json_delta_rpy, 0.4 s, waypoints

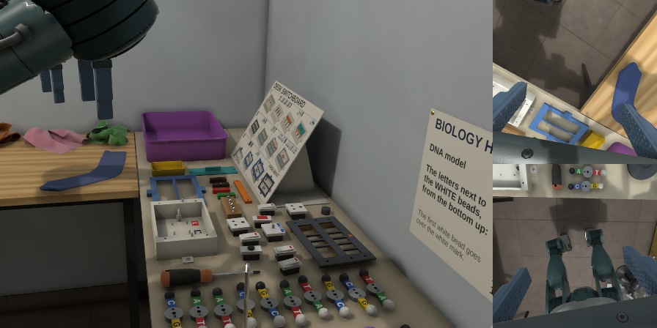R 349 -51 388, 0 0 -100, 0 -100 0, 110. L 334 365 319, 1 1 -100, -9 100 0, 110. Base. Camera 210 -780 562, 45 82 -35, 88 -47 4

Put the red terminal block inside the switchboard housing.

{"right": {"position": {"x": 0.1, "y": 0.1, "z": 0.2}}, "left": {"position": {"x": -14.7, "y": 28.4, "z": -51.8}, "rotation": {"roll": -1.1, "pitch": 0.3, "yaw": 11.1}}}
